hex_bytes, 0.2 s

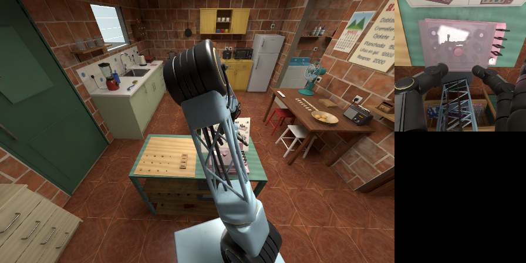R 204 646 636, 7 100 1, 100 -7 -4, 44, tips 0 -34 175, 30 117 164, 0 32 178, -30 125 157. Base. Head -15 41. Camera 1765, 0 65 76, 100 0 0

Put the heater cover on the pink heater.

80180580E800800800B62800800800800800800800800800800800800800800800800800
